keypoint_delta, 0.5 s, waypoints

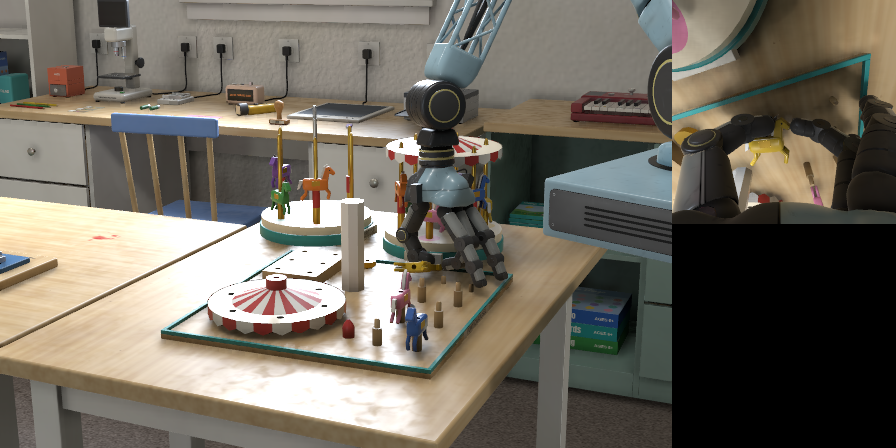R 169 549 1743, 3 100 -9, 73 -8 -67, 19, tips 0 -24 157, 30 104 172, 0 18 159, -30 104 172. Base. Camera 575, 0 26 97, 100 1 0

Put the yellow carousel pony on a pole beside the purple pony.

R508455481526498512494502523t500504499i500496502m500497499r500496502 B500500500
